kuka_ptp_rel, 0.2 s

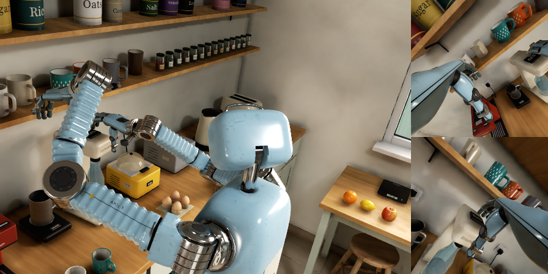R joints 53 39 -22 95 18 -69 39, 702 -177 1295, 35 -1 -94, 93 -2 35, 108, tips 16 23 127, 25 155 128, 6 155 127, -12 156 123, -28 156 103. L joints 95 42 -38 81 54 -100 46, 614 74 1472, 0 0 -100, -100 0 0, 108, tips 16 -23 126, 25 -155 127, 7 -155 127, -11 -156 122, -28 -156 103. Torso joints 572. Camera -287 764 1996, 45 -78 -44, -83 -55 12

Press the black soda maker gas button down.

R: PTP_REL {A1 0.11, A2 -0.08, A3 -0.04, A4 -0.10, A5 -0.03, A6 -0.02, A7 0.00}
